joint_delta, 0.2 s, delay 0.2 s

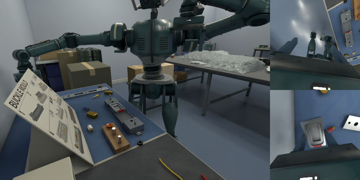R joints 53 89 -66 66 95 -78 -87, 337 -672 898, 0 1 -100, -90 44 0, 58. L joints 111 45 -79 121 -64 104 -99, 332 151 1130, 0 1 -100, 0 -100 -1, 110. Torso joints 399. Base. Camera 980 46 1188, -92 -17 -36, -17 99 -3

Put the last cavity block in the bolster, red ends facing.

R527549545678480433467490 L500502500501500500500500 B500500500
